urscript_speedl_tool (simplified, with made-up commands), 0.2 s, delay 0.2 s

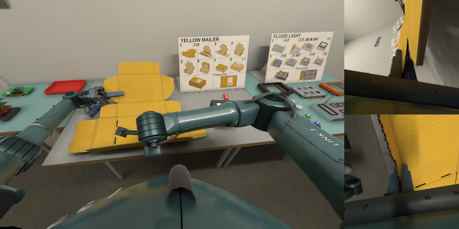R -74 415 252, -13 92 37, -14 -39 91, 3. L -247 365 494, 97 3 25, -16 82 55, 3. Base. Head 3 46. Camera 1261, 0 72 70, 100 0 0

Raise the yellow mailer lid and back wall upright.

right: speedl(in_tool([0.007, 0.016, 0.033, 0.39, -0.09, -0.04]), a=5)
right: rq_move(255)
left: speedl(in_tool([0.014, -0.007, -0.016, 0.09, -0.07, 0.22]), a=5)
left: rq_move(255)
set_base([0.000, 0.000, 0.00])
set_head([0.00, 0.00])
